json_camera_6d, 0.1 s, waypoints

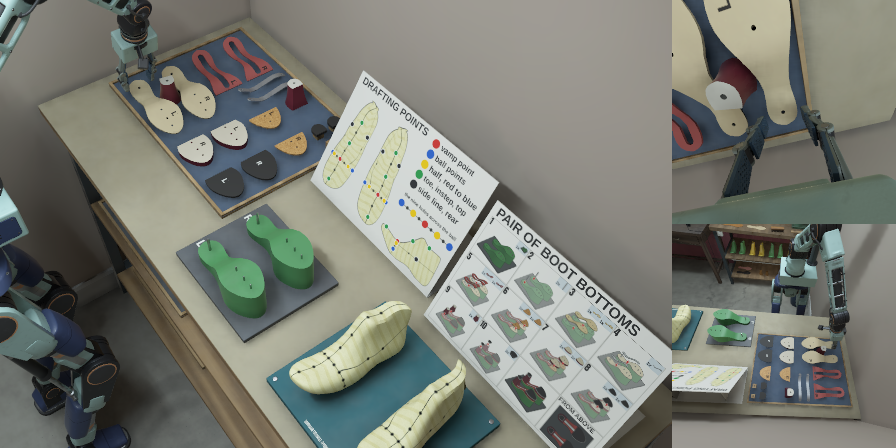R -517 -380 1945, -19 42 89, -80 46 -39, 59. Base. Camera 1323, 1 -64 -77
{"arm": {"position": [-0.517, -0.380, 1.945], "rotation": [0.573, 0.782, -0.246, -0.797, 0.462, -0.389], "gripper": 0.059}, "base": [0.000, 0.000, 0.000]}

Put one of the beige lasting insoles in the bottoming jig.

{"arm": {"position": [-0.517, -0.376, 1.951], "rotation": [0.564, 0.785, -0.256, -0.805, 0.455, -0.381], "gripper": 0.059}, "base": [0.000, 0.000, 0.000]}
